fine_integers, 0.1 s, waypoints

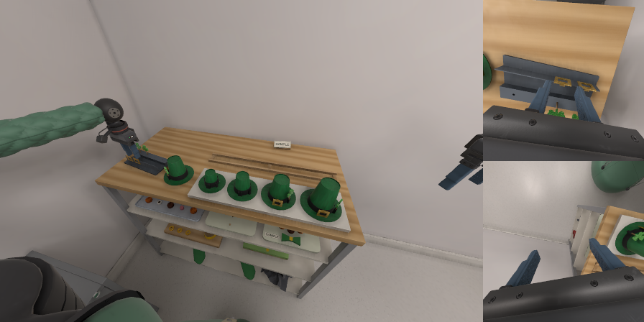R 551 -453 217, 0 0 -100, -42 91 0, 89. L 591 651 68, 0 0 -100, 18 98 0, 43. Base. Head 14 39. Camera 140 22 518, 75 19 -64, 25 -97 0
55107,-45275,21675,6788,-30647,10,8921,59136,65094,6764,2772,31252,-67,4275,0,0,0,2488,6871

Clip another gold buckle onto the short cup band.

55085,-45294,21678,6641,-30646,-15,8921,58943,65045,4764,2777,31252,-76,4275,3,4,1,2507,6877
